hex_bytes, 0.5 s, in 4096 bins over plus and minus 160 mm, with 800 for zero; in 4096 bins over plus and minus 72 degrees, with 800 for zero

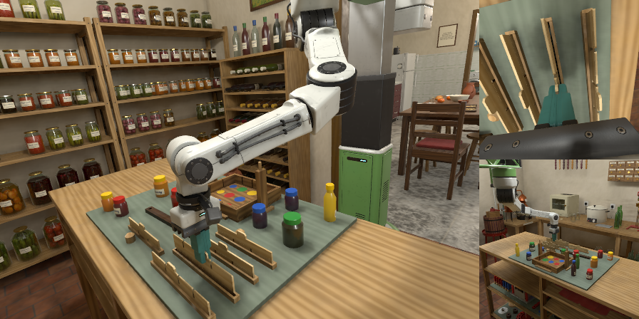R -115 361 498, 0 100 0, -74 0 -68, 3. Base. Camera 430, -3 29 96, 100 9 0

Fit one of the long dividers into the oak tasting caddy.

5174535267FF8157FFFFF800800800
